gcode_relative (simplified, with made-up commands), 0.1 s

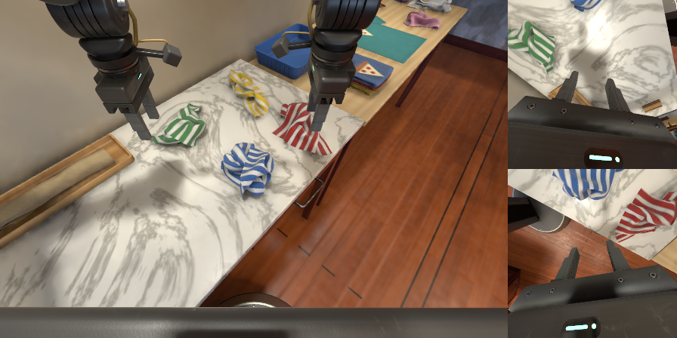R 499 -126 1062, 0 0 -100, 100 -1 0, 51. L 473 216 1063, 0 0 -100, -100 1 0, 51. Base. Head 0 54. Camera 123 1 1393, 58 0 -81, 0 -100 0

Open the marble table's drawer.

T1 G91 G1 X-0.5 Y-0.5 Z-1.0 A0.2 B0.0 C-0.5 S51.1
